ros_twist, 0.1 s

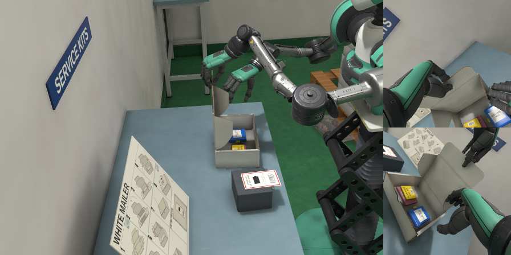R 475 -124 999, 29 18 -94, 79 51 34, 69, tips 15 4 124, 21 87 126, 4 89 125, -12 90 122, -27 91 109. L 573 -36 1123, 14 -1 -99, -98 13 -14, 0, tips 16 -40 124, 21 -51 125, 8 -51 125, -13 -49 122, -28 -49 109. Base. Camera 595 1316 1830, 4 -83 -55, -100 0 -7

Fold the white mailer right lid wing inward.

right_twist: {linear: {x: 0.064, y: 0.128, z: -0.003}, angular: {x: 0.01, y: 0.01, z: -0.90}}
right_gripper: {position: 0.070}
right_thumb: {thumb_x: 0.000, thumb_y: 0.000, thumb_z: 0.000}
right_index: {index_x: 0.000, index_y: 0.000, index_z: 0.000}
right_middle: {middle_x: 0.000, middle_y: 0.000, middle_z: 0.000}
right_ring: {ring_x: 0.000, ring_y: 0.000, ring_z: 0.000}
right_little: {little_x: 0.000, little_y: 0.000, little_z: 0.000}
left_twist: {linear: {x: 0.000, y: 0.000, z: 0.000}, angular: {x: 0.00, y: 0.00, z: 0.00}}
left_gripper: {position: 0.000}
left_thumb: {thumb_x: 0.000, thumb_y: 0.000, thumb_z: 0.000}
left_index: {index_x: 0.000, index_y: 0.000, index_z: 0.000}
left_middle: {middle_x: 0.006, middle_y: 0.009, middle_z: -0.008}
left_ring: {ring_x: 0.011, ring_y: 0.003, ring_z: -0.005}
left_little: {little_x: 0.000, little_y: 0.000, little_z: 0.000}
cmd_vel: {linear: {x: 0.000, y: 0.000}, angular: {z: 0.00}}
